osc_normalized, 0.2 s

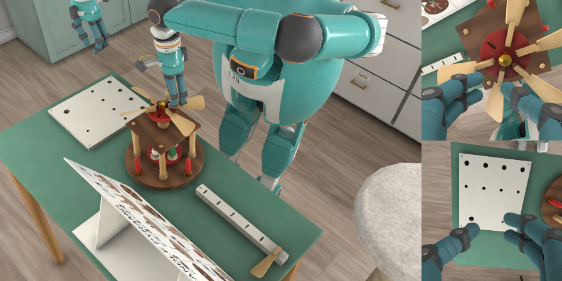R 320 -415 243, 0 0 -100, 4 100 0, 28, tips 0 -23 145, 12 22 146, -12 22 146. L 362 -101 238, 3 12 -99, -59 -80 -12, 20, tips 0 19 146, 12 -18 147, -12 -18 147. Base. Camera 1000 376 976, -58 -33 -75, -54 84 4

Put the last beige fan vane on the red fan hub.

[0.000, 0.000, 0.000, 0.000, 0.000, 0.000, 0.55, 0.000, 0.000, 0.000, 0.000, 0.000, 0.000, 0.000, 0.000, 0.000, 0.112, 0.215, 0.029, -0.025, -0.018, 0.544, 0.65, 0.000, 0.000, 0.000, 0.000, 0.000, 0.000, 0.000, 0.000, 0.000, 0.000, 0.000, 0.000]
